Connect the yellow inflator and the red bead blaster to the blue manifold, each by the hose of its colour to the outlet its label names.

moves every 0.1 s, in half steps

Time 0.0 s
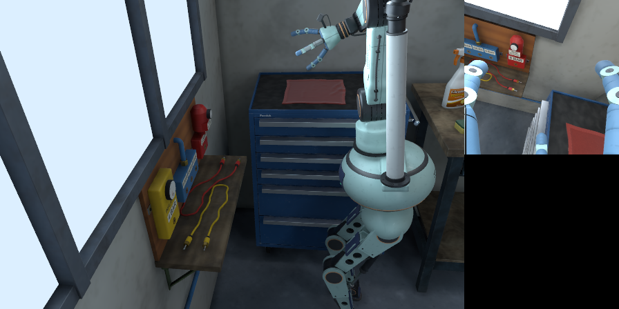C532 R558625621411545509522525594142t500418647i571541647m429541647e600568534

Rt500501500i499499500m501499500
Rt500504500i494496501m506496501
Rt500513504i477487506m523487506
Rt500514503i476486505m524486505
Rt500514502i476486503m524486503
Rt500509501i476486500m524486500
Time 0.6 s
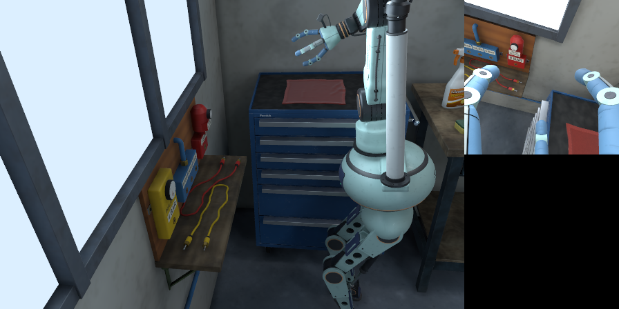C532 R558625621411545509522525594100t500434650i547527652m453527652e600568534

Rt500509500i478488499m522488499
Rt500510499i481489498m519489498
Rt500511498i482490497m518490497
Rt500513497i483490497m517490497
Ri485491496m515491496
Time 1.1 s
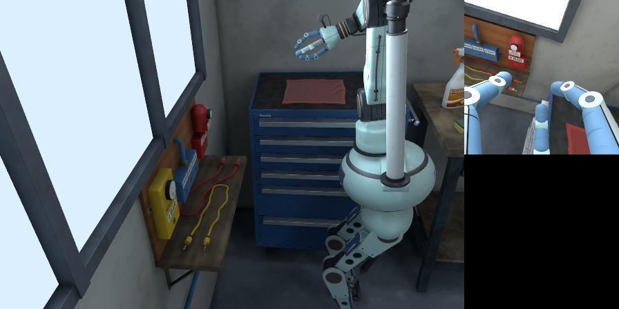C532 R558625621411545509522525594044t500450648i517510649m483510649e600568534

Ri490494497m510494497
hold
hold
R495502504500502500500
R490506510498506501500
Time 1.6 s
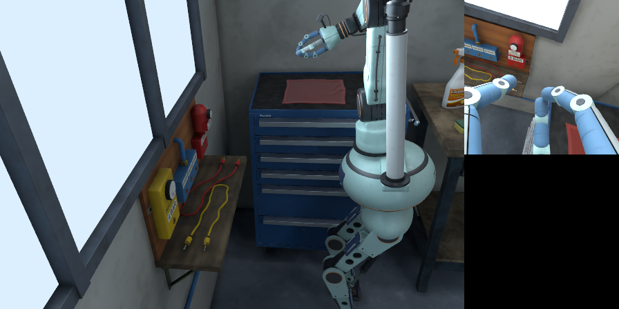C532 R558625621411545510523525594025t500455647i508504647m492504647e601568534

R480514520494512502500
R469520528491520502500
R463524530488522501500
R474516519491514502500
R492506506
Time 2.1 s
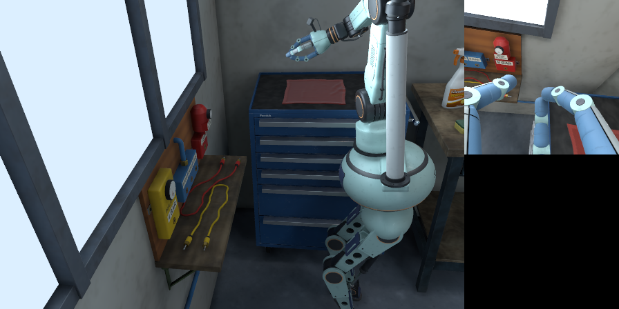C532 R550630628412545519535532588025t500455647i508504647m492504647e606567536

R500502500500502500500
hold
hold
R498500501
R492502506500504500500
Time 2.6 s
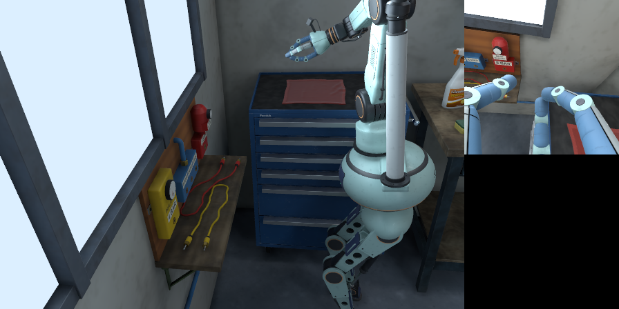C532 R550630628413544519536532588025t500455647i508504647m492504647e606567536

R484504509497510500500
R472510516493516500500
R460518520490520503500
R451528522484524502500
R447540523477528500500
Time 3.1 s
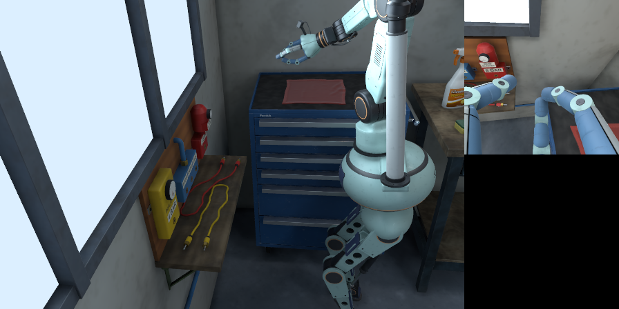C532 R543633632415545528547538580025t500455647i508504647m492504647e613565539

R446552518475528496500
R442562513475526494500
R440566507476524491500
R438570504475524486500
R435576497475526484500
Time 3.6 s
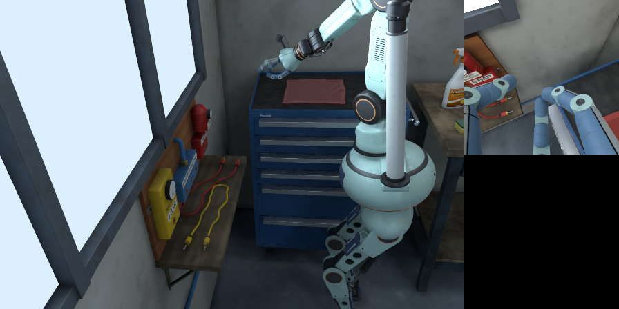C532 R527649636427558536566550556025t500455647i508504647m492504647e612562557

R434576489480524483500
R436578481481524482500
R440580473483524480500
R442584466485524476500
R446580461489522476500
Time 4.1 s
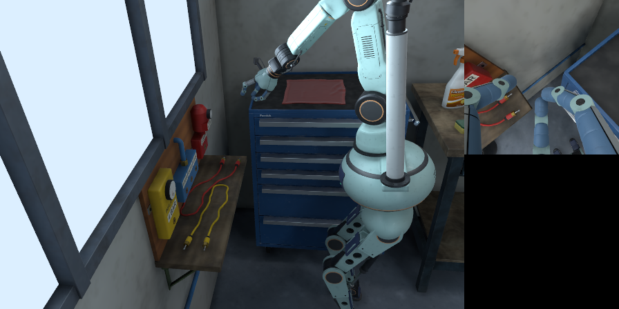C532 R509674630451578539587542526025t500455647i508504647m492504647e594565573

R450582453492524476500
R453580448492524476500
R457580442496524475500
R463578440499522476500
R467578432501524474500
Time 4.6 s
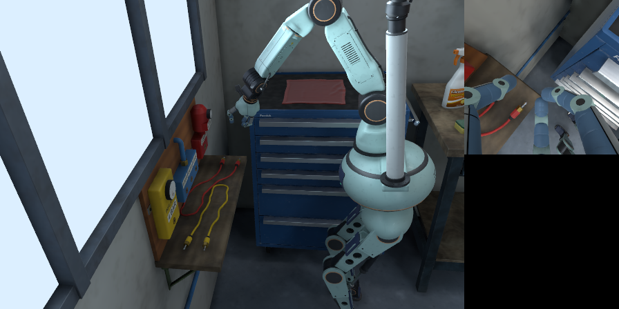C532 R499694617477588543597522505025t500455647i508504647m492504647e567576576

R471576429502524476500
R476572428505526476500
R481570424505526476500
R487560430507522480500
R493552440507518482500
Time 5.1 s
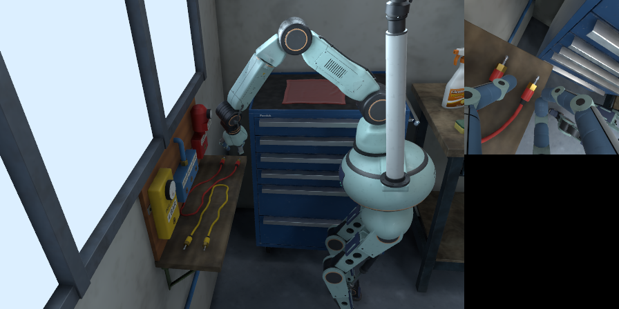C532 R493715596511587549598498480025t500455647i508504647m492504647e543596567

R498536457503514488500
R498522474502508493500
R499510488
R500504497500502500500
hold
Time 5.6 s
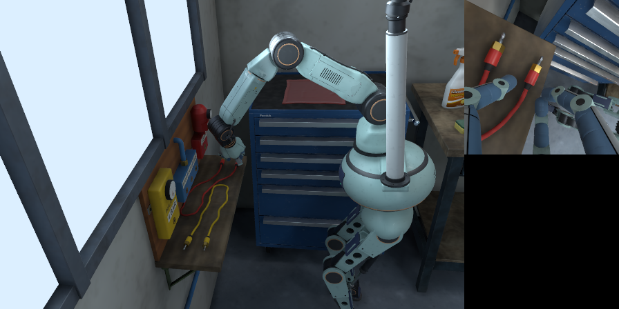C532 R493721589521584550596493472025t500455647i508504647m492504647e537603563

hold
R500504503t500505500i496498500m504498500
R500512507500498500500
R502522513t500505500
R505526516502498499500t500506500
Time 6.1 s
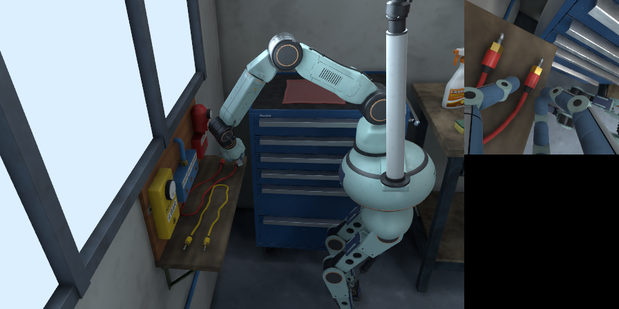C532 R493724590520584550596493473020t500460647i507503648m493503648e536605564

R504526515t500506500
R501524512t500506500
R502520509t500506500
R503518508t500506500
R502512503t500506500
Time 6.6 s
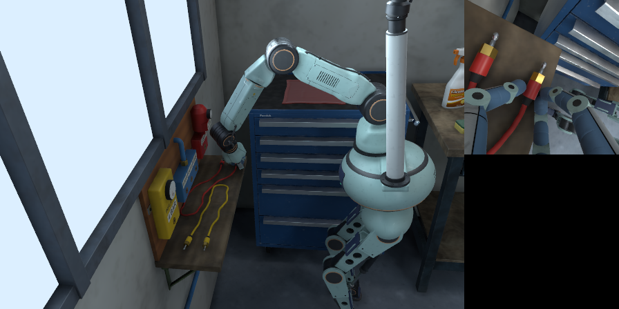C532 R494730594521584551596492474014t500469647i507503648m494503648e534608565

R501508502t500506500
Rt500506499
Rt500508497i489495493m510495494
Rt500522490i472485478m526485479
Rt500533481i461479459m537478460
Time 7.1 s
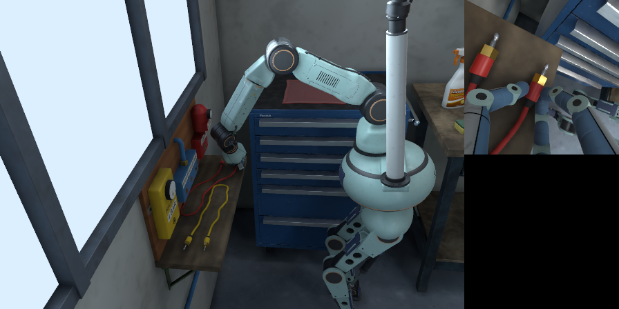C532 R493730594520584551596493474009t500474646i506502647m495502647e534609565

Rt500536478i458478452m540477453
Rt500535479i459478453
Rt500534480
Rm539478454
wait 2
R502498499
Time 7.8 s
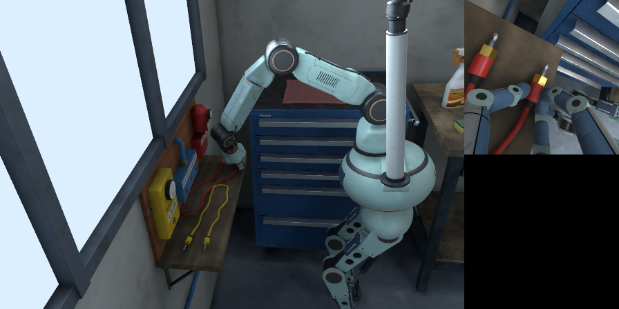C532 R494730594520584551596493474007t500475645i505501647m496502646e534609565

R502490499499498498500
R498480491500494500500t500532482i461479457m538478458
R497474482498488501500t500526487i465481467m533481468
R496472471498480501500t500524488i468483470m531482471
R491472462500474500500
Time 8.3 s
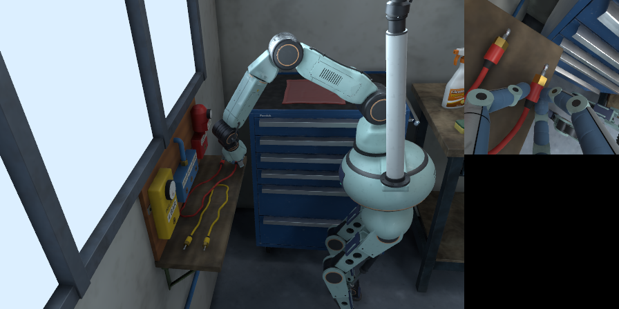C532 R493724589514584552599493485008t500475645i505502647m496502646e537604563

R488476454500470500500
R487478450498466501500
R487480447498464501500
R486482448500464503500t500528486i464481465m534480466
R484482449500464503500t500531483i461479459m537479460
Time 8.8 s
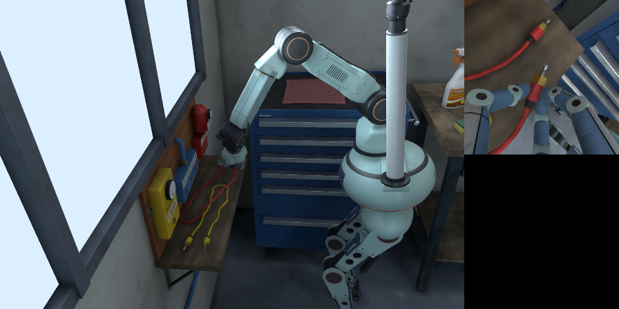C532 R488719575495584553598494518007t500475645i505502647m496502646e542597556

R484482449498464501500t500534480i459478453m539477454
R483484450497466502500
R483486450497466502500
R484486452498466501500
R481486452498464501500
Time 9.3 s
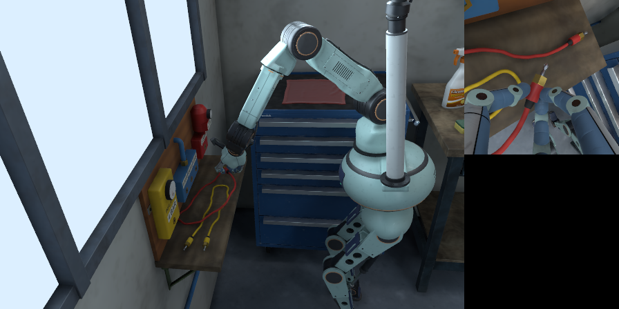C532 R483715561477585547587496550007t500475645i505502647m496502646e547592551

R480486450500464503500
R481488452500466503500
R478488451498466501500
R477488452497464502500
R477490452497464502500
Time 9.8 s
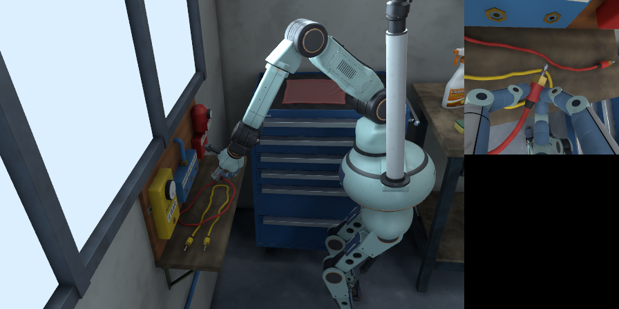C532 R477711549462585537567498574007t500475645i505502647m496502646e551590548

R477490452498464501500
R476490451500464503500
R475492454500466503500
R475494454498466501500
R474494455497466502500
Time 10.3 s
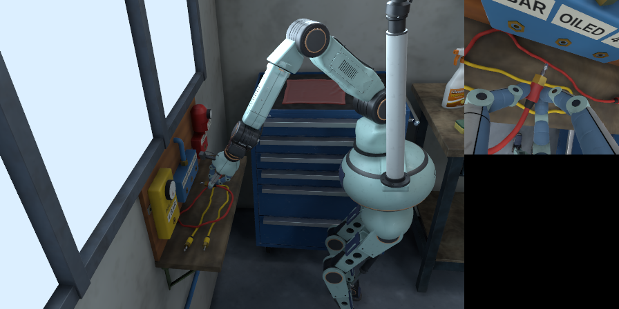C532 R470709534451585520536499593007t500475645i505502647m496502646e551589546

R476494458497468502500t500531483i462479459m537479460
R481494464498472501500t500534480i459478453m539478454
R486496475498480501500t500532482i461479457m538478458
R489498486498488501500t500526487i465481467m533481468
R495498494t500524488i467483470m531482471
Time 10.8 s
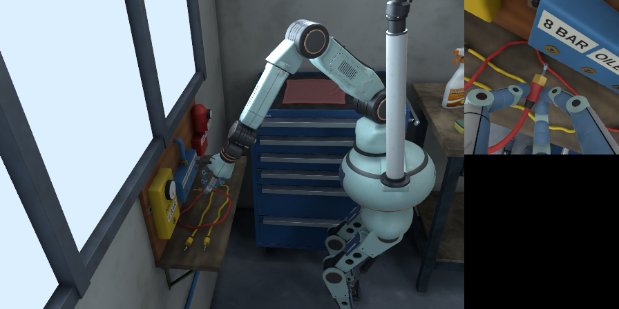C532 R465708526447584509517501598007t500475645i505502647m496502646e551590546

hold
R500500500
hold
R497500500
R493502500501500502500
R488504501
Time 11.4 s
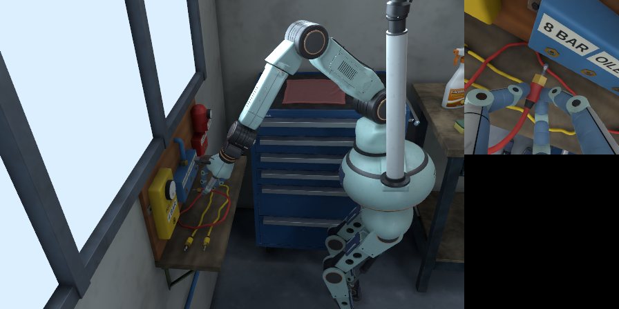C532 R465708526447584509517501598008t500475645i505502647m496502646e551590545

R484504502
R481502502
R477502502
R474502505500500503500
R472500506
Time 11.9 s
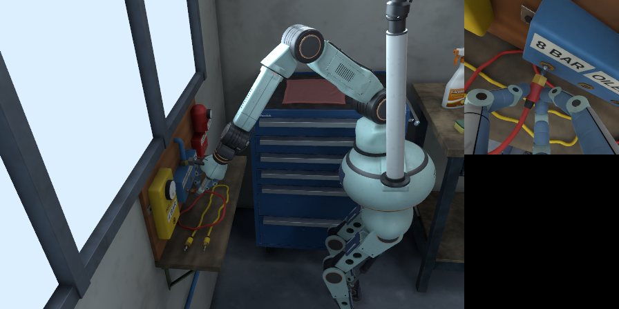C532 R458709527446583509517501598008t500475645i505502647m496502646e548593545

R472498506
R471498504t500526487i466482468m533481468
R471502504t500529484i463480462m536480462
R471498504t500532482i461479457m539478457
R468498507t500534480i461478454m541478454
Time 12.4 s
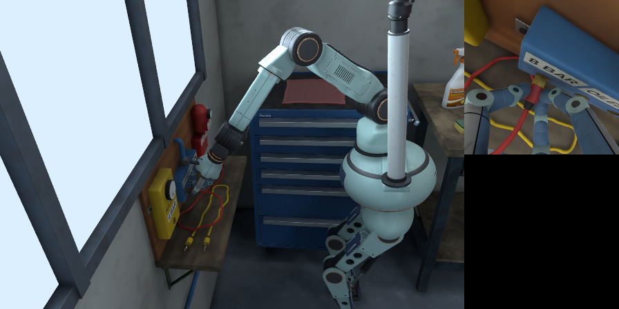C532 R455709527446584509516500599007t500476645i504502646m494502647e546596546

R469502506
hold
hold
R485502504
R491502502
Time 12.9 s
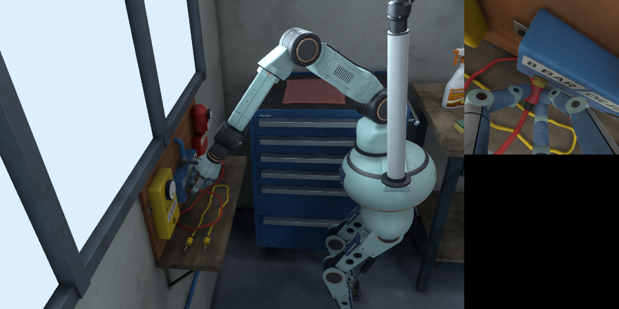C532 R454709527446584508516501599007t500476644i503502646m494503647e545596546

R498502501m541477453
R503500500
R503500500
hold
hold
Rt500498499i489494492m512493492
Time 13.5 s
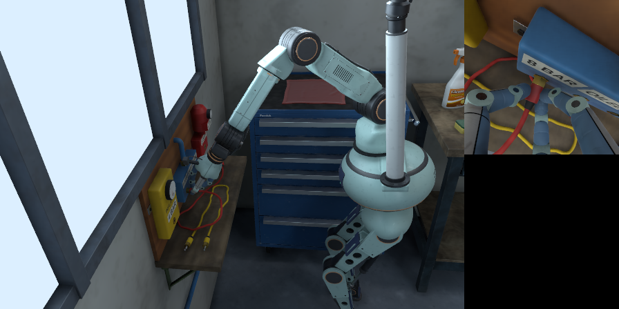C532 R454709527445583509517501599007t500476645i504502646m495503647e546595546

Rt500477500i503502500m498501500
hold
Rt500476499m499502500
Rt500492501
Rt500501502
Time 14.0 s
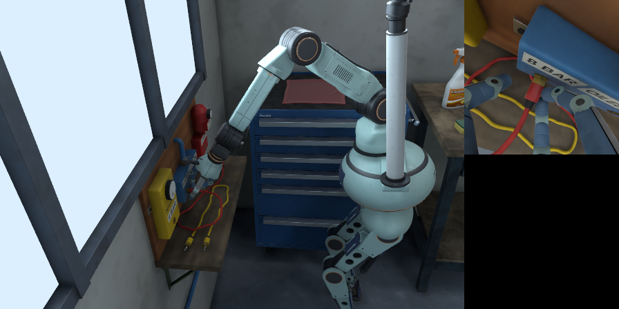C532 R455709527445583509517501598029t500450645i508504647m493505647e546595546

Rt500506502
hold
hold
hold
R504494499
R510486497
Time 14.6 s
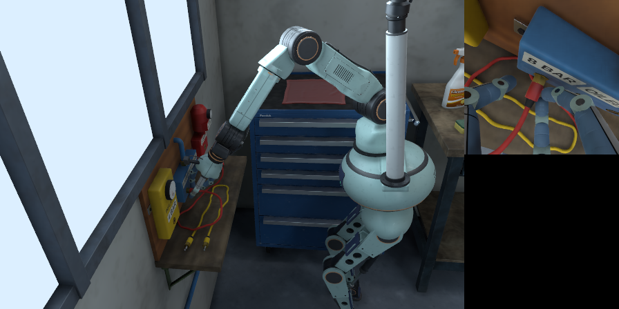C532 R455708527445583509517501598025t500455646i508504647m493505647e546595546

R518480494502494499500
R523480490502488499500m501499499
R525482484500482500500
R527486480501474502500
R528494474501468502500
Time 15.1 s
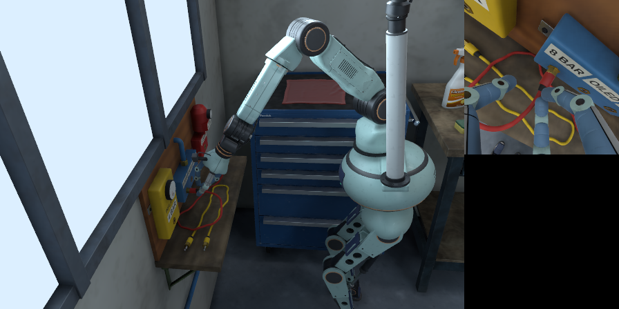C532 R462703523444583500500500600025t500455646i508504647m493504647e552589547

R526502471501464502500
R520506470503462500500
R517508470503462500500
R517508470500462500500
R516510471500462500500
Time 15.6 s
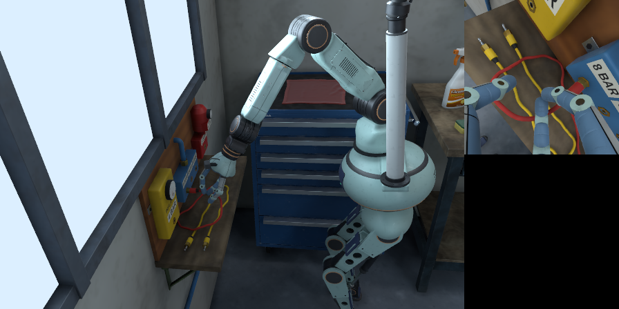C532 R467705515446583484469498595025t500455646i508504647m493504647e553587548

R511512472501462502500
R506512471501464502500
R504514472501464502500
R504516472503462500500
R500516473503462500500
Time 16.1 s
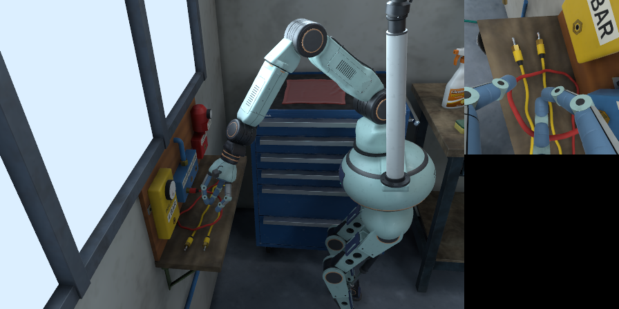C532 R469709505455583466435495575025t500455646i508504647m493504647e550590548

R497518472500462500500
R492518473500462500500
R491520474501464502500
R490520473501462502500
R487522472501464502500
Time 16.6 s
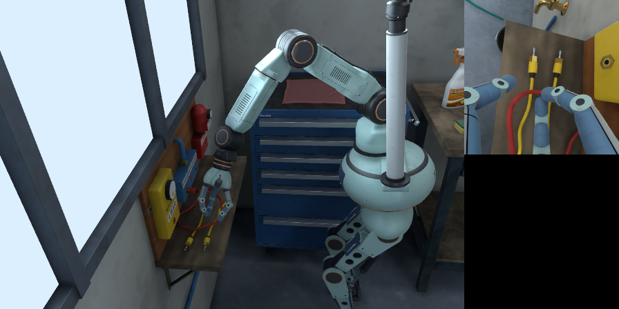C532 R468714498468583454414494551025t500455646i508504647m493504647e544597548

R484526475501462502500
R482526476501464502500
R482522479501468502500
R485520484501472502500
R489516488500480500500
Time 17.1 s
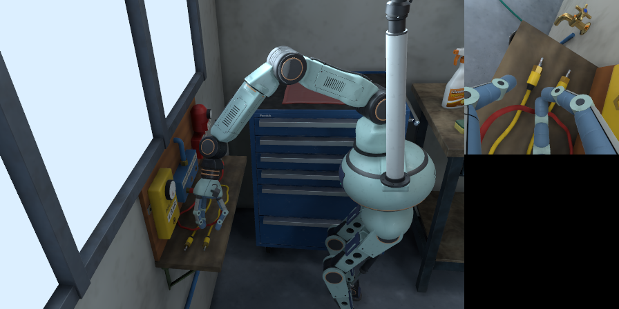C532 R464721492484584448402493519025t500455646i508504647m493504647e536609546

R494512492500488500500
hold
hold
R500498500500500500500
hold
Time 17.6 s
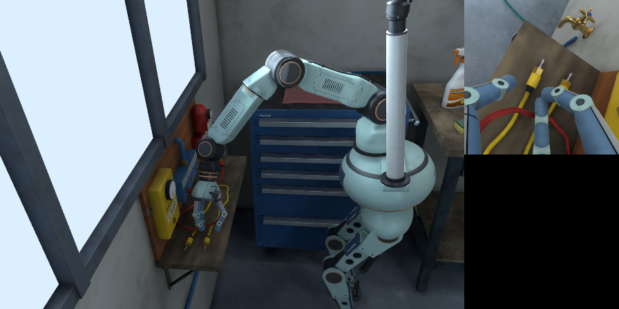C532 R463722491486584447401493515025t500455646i508504647m493504647e534612545

hold
R498508497t500504500i496498500m504498500
R496518491503500500500
R496528485t500505500
R495534484502500499500t500505500
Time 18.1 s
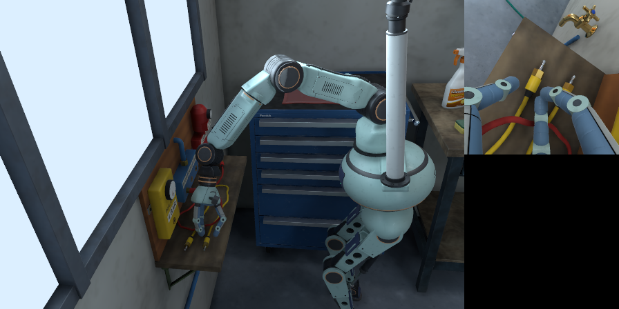C532 R462726489486584448401493514020t500460646i507503648m494503648e533615544

R495532486t500505500
R497526490t500505500i493497499m506497499
R500518493t500505500
R499512496t500505500
Rt500505500
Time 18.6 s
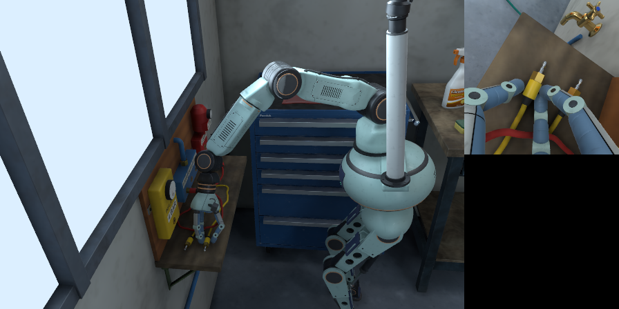C532 R462731487486584448401493515014t500466646i508501650m496501648e531620542

R500510497
Rt500505500
Rt500505500
Rt500502500
Rt500514495i475489483m520489485
Rt500528487i461481464m535481467
Rt500537478i453477445m542477448
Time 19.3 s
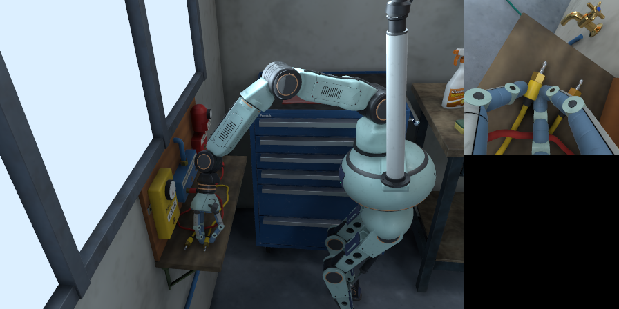C532 R462731487487584448401493514010t500471646i507500649m497500648e531620542

Rt500535480i454478447m542478450
hold
R500506500501500502500
hold
hold
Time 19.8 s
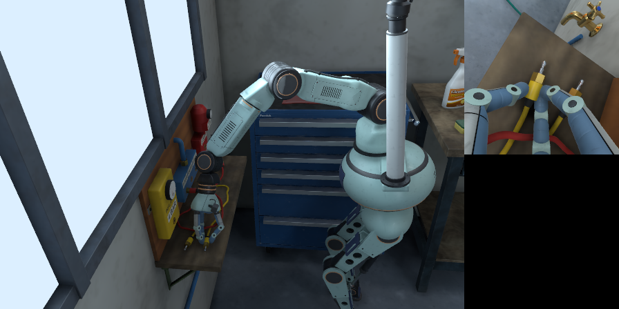C532 R462731487486585448401493515008t500473645i507499649m498500647e531620542

R502500499500502500500
R506492501500504500500
R514480499500508500500
R526468501499514498500t500529485i457480456m537479459
R534458505500520497500t500524489i462482465m533482468
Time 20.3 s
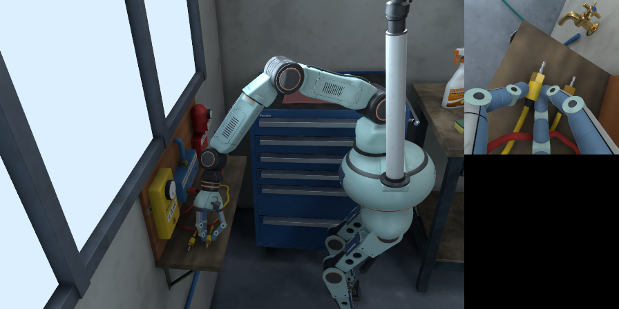C532 R464728487484584449402493519008t500473645i507499649m498500647e534614542

R540454510500526497500
R542456516499532496500
R540456523499534496500
R534456532500534497500
R527458540502534499500
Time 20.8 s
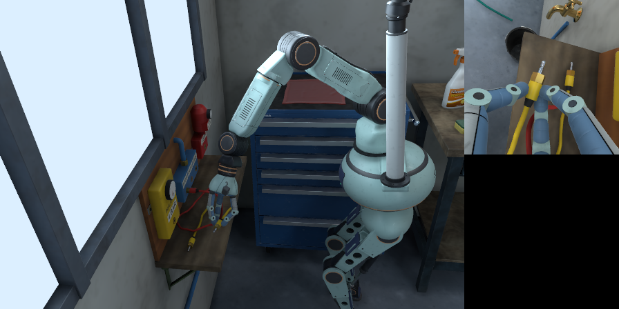C532 R475715492471585455413496549008t500473645i507499649m498500647e546596544

R519462546501536502500
R514464552501536502500
R509470556503534500500
R507476560503534500500
R504484562503534500500
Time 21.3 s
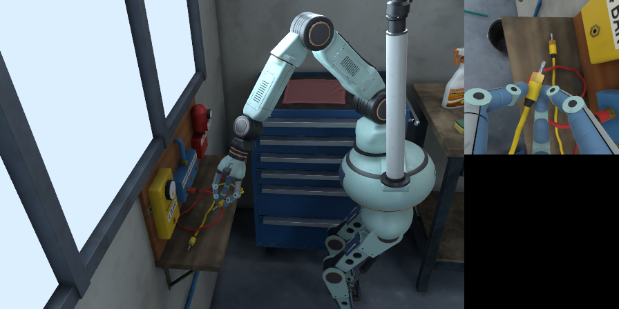C532 R478705507457585469433494574008t500473645i507499649m498500647e556585549

R503488563503536500500
R501492562504534502500
R500496563504534502500
R498500564504536499500
R495502564504536499500
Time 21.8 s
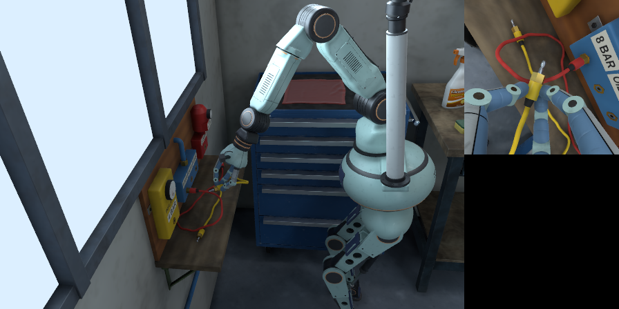C532 R477702525448584486462491592008t500473645i507499649m498500647e560581553

R497506565504536499500
R495508564506534501500
R491508562506534501500
R490510563506534501500t500526488i460481462m535481465
R489514561506534501500t500524489i461482465m533482468
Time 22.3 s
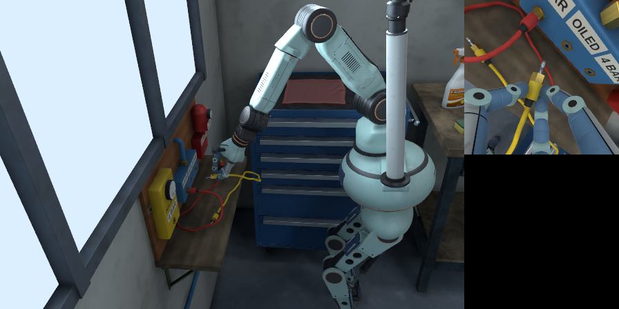C532 R475704544447584508494487599008t500473645i507499649m498500647e558582555

R487516560506534501500
R489516556504532502500
R490512547504526502500
R495510534503518500500
R496506521503512500500
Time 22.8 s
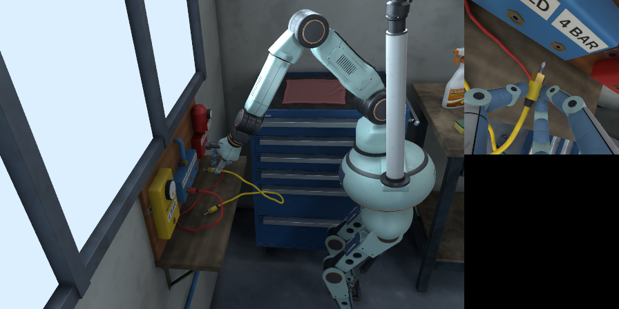C532 R472708557450583523519484597008t500473645i507499649m498500647e553586556

R497504510
hold
hold
hold
hold
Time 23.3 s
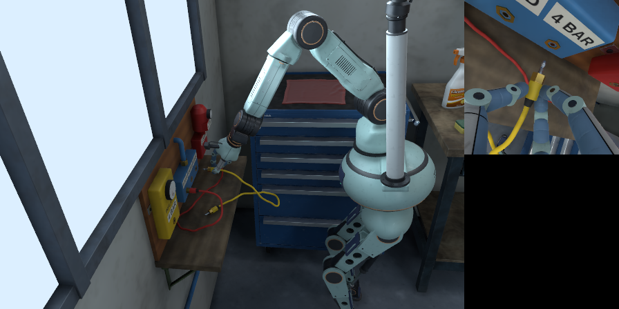C532 R472709559450583526523483596008t500473645i507499649m498500647e553586556

hold
hold
hold
hold
hold
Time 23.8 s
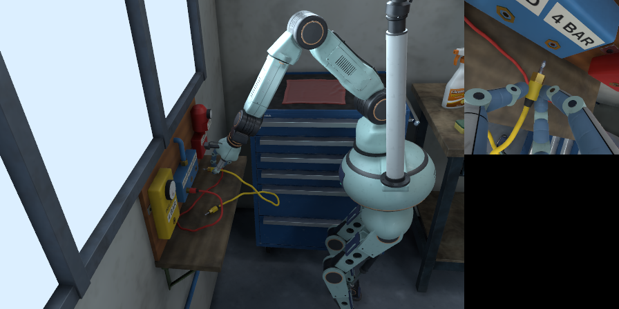C532 R472709559450583526522483596008t500473645i507499649m498500647e553586556

hold
R492498503499502498500
R485496504498502494500
R478496504
R475498504499502498500
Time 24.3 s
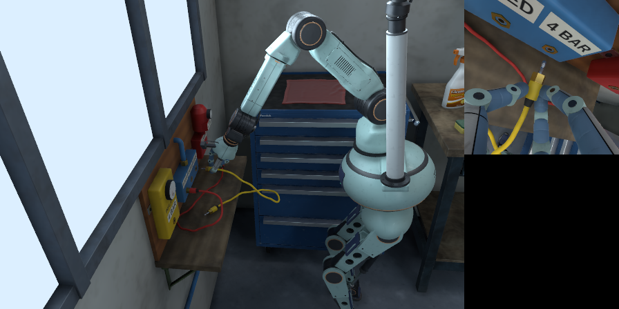C532 R469708560453584526523483596008t500473645i507499649m498500647e551587557

R474498505
R474498505
R474500505t500526488i460481462m535481465
R472500503t500529485i457480456m538479459
R471498504t500532482i455478449m540478453
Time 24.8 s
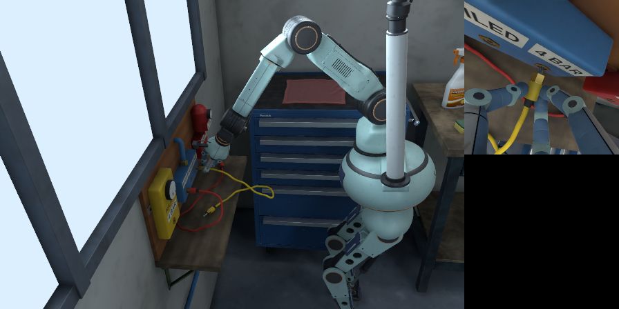C532 R462708561453585526524484596008t500473645i507499649m498500647e548590557

R472500506t500534481i454478447m541477451
R471498504m541477450
R466500505
hold
Rt500532482
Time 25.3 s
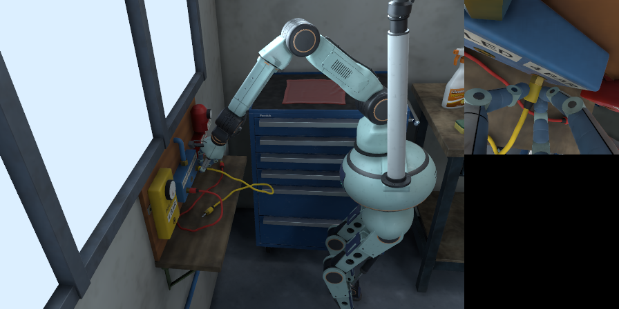C532 R460708561454585526523483596007t500474644i505500649m496501648e547592557

hold
R478500504
hold
R485500504
R491500502
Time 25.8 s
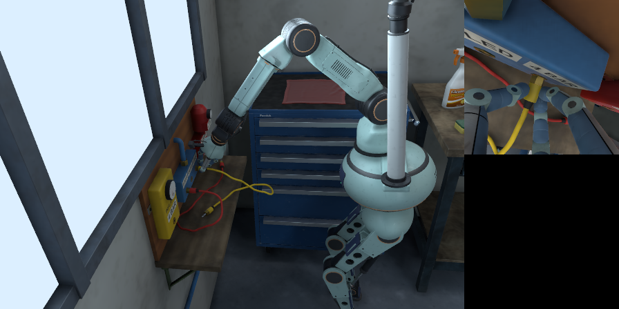C532 R460708561454585526523483596007t500474644i505500649m496500648e547592557

R498500501
R503500500
R503500500
R503500500
hold
